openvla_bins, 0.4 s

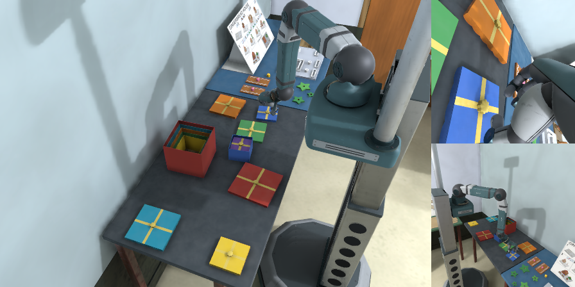R 257 -176 1803, 27 43 86, -72 -50 48, 21, tips 16 22 107, 17 71 108, 6 44 74. Base. Camera 1213, -4 -70 -71

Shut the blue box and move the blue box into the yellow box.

129 144 143 128 128 128 30 128 128 128 128 125 128 128 128 128 128 128 128
